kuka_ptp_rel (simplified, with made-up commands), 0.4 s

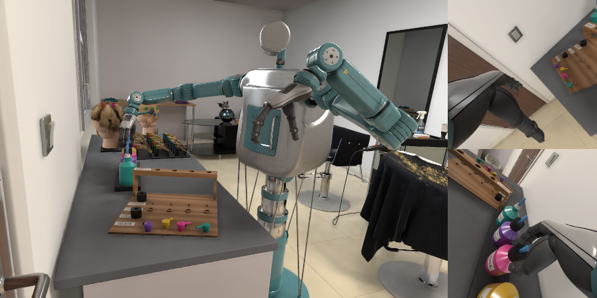R joints 73 64 -75 65 112 -56 -53, 539 -444 149, -1 -1 -100, 73 68 -1, 45, tips 15 17 125, 24 77 126, 7 76 125. L joints 40 69 -4 117 77 -91 14, 438 381 339, 0 0 -100, -97 26 0, 96, tips 15 12 123, 21 -106 124, 4 -106 125. Torso joints 365. Base. Camera 976 883 476, -58 -78 -24, -81 59 6

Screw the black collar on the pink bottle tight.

R: PTP_REL {A1 2.87, A2 -11.20, A3 3.13, A4 -22.25, A5 3.19, A6 -20.06, A7 -28.77}
R: GRIP(32.1)
R: SET_thumb({thumb_x -0.1, thumb_y 6.4, thumb_z 0.5})
R: SET_index({index_x 0.1, index_y -8.3, index_z 0.4})
R: SET_middle({middle_x 0.5, middle_y -6.2, middle_z -0.2})
L: PTP_REL {A1 -0.08, A2 0.06, A3 0.10, A4 0.11, A5 0.04, A6 0.00, A7 0.07}
